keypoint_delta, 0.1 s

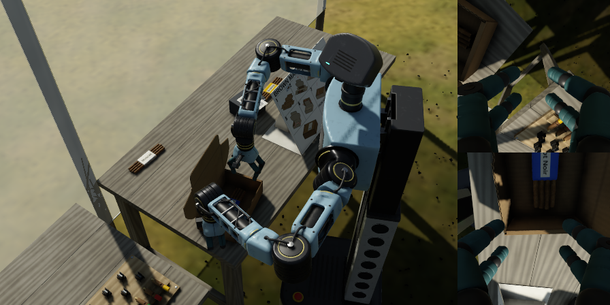R -12 1360 1123, -1 100 -1, -90 0 44, 65, tips 19 -41 131, 19 41 131, -19 41 131, -19 -41 131. L -113 1305 804, 0 100 0, 14 0 -99, 30, tips 19 23 131, 19 -23 131, -19 -23 131, -19 23 131. Base. Camera 1495, -4 75 67, 100 6 0

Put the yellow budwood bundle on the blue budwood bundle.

R533489556505500499499501505t500500500i500500500m500500500r500499500 L500500500499500504501500495t500501500i500500501m500499500r500500499
